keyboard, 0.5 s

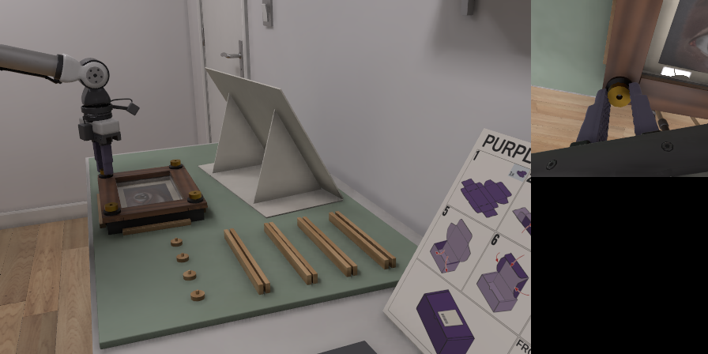R -397 381 1239, 0 100 0, 68 0 -73, 23. Base. Camera 456, -1 32 95, 100 4 0

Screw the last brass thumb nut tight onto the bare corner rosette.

> q10 z15
